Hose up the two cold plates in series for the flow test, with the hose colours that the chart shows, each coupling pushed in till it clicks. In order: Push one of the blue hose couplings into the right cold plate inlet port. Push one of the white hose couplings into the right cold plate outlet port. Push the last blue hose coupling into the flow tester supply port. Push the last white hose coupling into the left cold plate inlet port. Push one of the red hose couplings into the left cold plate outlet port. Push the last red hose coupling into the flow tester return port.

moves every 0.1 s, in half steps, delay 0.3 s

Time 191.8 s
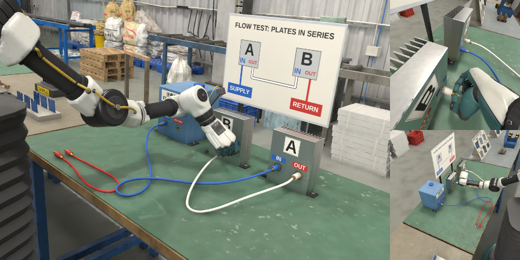C519 R537616542518589542572517433000t515534608i520553607m507545563r490543556l478542551e448567486

R506492517
R506494520
R506496520
R502498513
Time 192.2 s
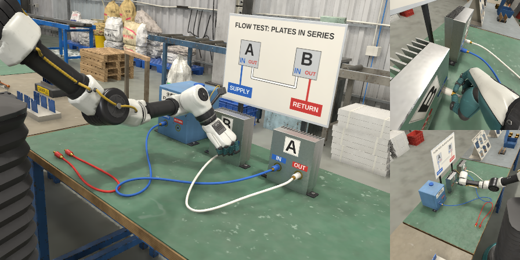C519 R537616542518589542572517433000t515534608i520553607m507545563r490543556l478542551e448567487

R498498504
R495500496
R491500494
hold
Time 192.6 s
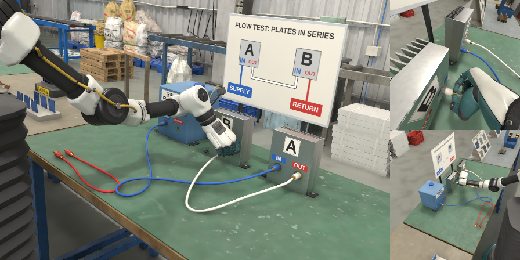C519 R537616542518589543572517433000t515534608i520553607m507545563r490543556l478542551e448567487

hold
hold
R493498497t502513492i501491494m500500501r500500501
Rt502505496i500500498m500499505r500499504l500499501
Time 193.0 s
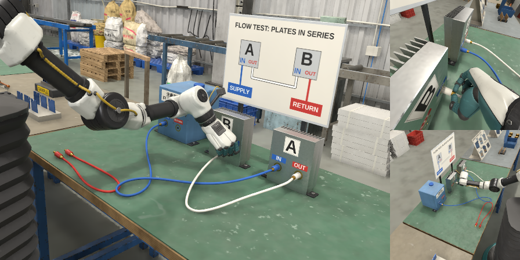C519 R537617542518588543572517433000t516534608i520553608m507545563r490543556l478542551e448569485

Rt500496499i498510499m500498508r500498508l500499504
Rt500492499i497514500m500500507r500498505l501498505
Rt500491501i497514501m500500506
Rt500495500i498507500m500500505r500500502l500499502
Ri499502500l500500502
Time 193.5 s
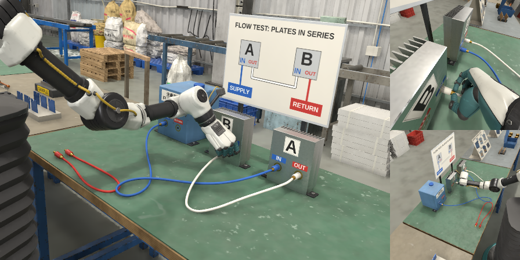C519 R536617542518589543572518433000t518534606i520555607m507544567r490542559l478541552e447569484

Rr500500502
Rr500500502
Rl500500502
R494482494r500500502
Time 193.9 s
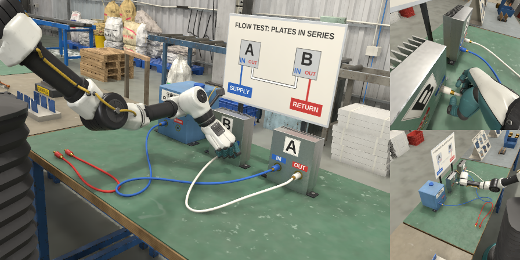C519 R536617541518589543572518433014t517526607i517568607m507543574r490541563l478540556e447569484

R489462490501498497500
R479448478500492493500l501499501
R467444464503484491500
R456452450505476490500
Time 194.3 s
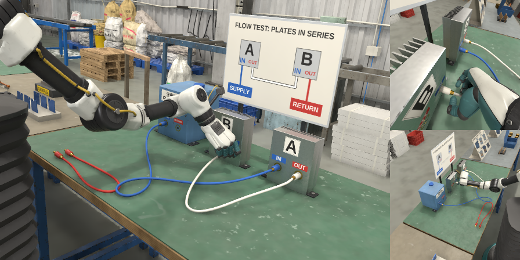C519 R536615541518588543572517433014t517526606i517568608m507543575r490541566l478540559e447570484

R449462443505468490500
R445470441505464490500
R446472442505464490500
R452476452506468491500
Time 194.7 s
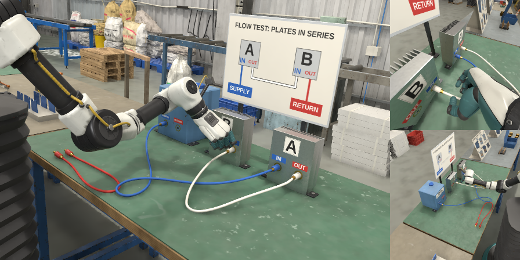C519 R529605533519586547581513443014t517526606i517568608m507543575r490541566l479539560e447577468

R464482466506476494500
R475488480503486498500
hold
hold
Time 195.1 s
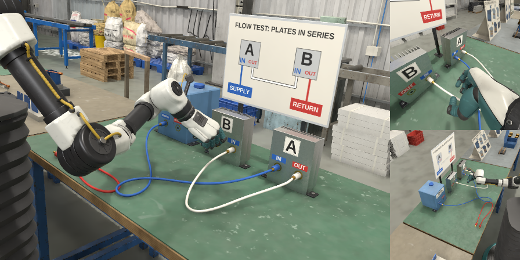C519 R519600523513583554593509464014t517526606i517568608m507543575r490541566l479539560e449577440

R499498503500498500500
hold
hold
B500501501
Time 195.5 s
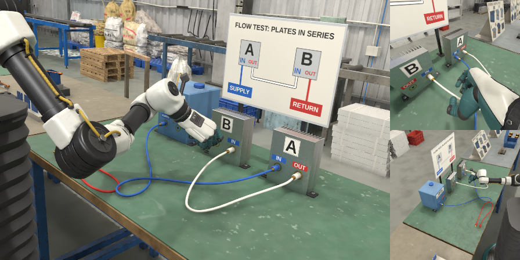C519 R516600521511583555594509468014t517526606i517568608m507543575r490541566l479539560e451574432

B500507511
B500519527
B500532544
B500541556
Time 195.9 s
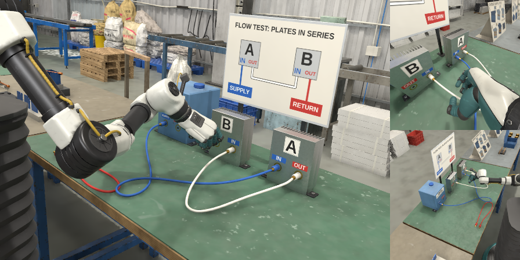C519 R516600522511582556595509469014t517526606i517568608m507543575r490541566l479539560e451573431

B500543559
B500539554
B500529541
B500516523
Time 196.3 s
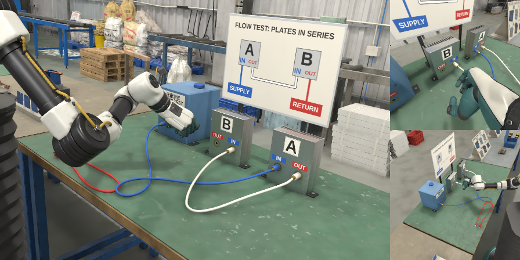C519 R493599548503583556598508482014t517526606i517568608m507543575r490541566l479539560e443574447

hold
hold
hold
hold
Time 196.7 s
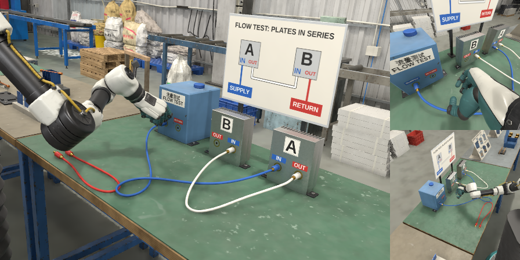C519 R474599566498583556599508492014t517526606i517568608m507543575r490541566l479539560e433573463

hold
hold
hold
hold
